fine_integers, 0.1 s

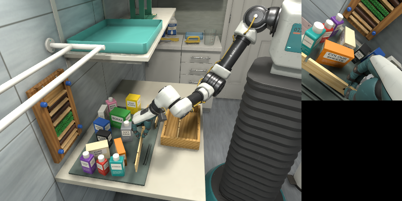R 521 -467 97, 2 -4 -100, 48 -88 4, 0, tips 15 39 124, 24 54 125, 7 54 125, -10 40 60, -21 39 55. Base. Camera 1049 -59 696, -70 -47 -54, -54 84 -2
52095,-46679,9730,30035,7623,72,26,1548,3851,12381,2354,5390,12502,693,5365,12529,-971,4014,6008,-2092,3915,5472,0,0,0

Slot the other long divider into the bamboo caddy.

50759,-44773,11105,28616,12008,244,0,1712,5164,11900,2219,4740,12244,564,4750,12196,-972,4067,5736,-2062,3911,5348,-5,-6,3
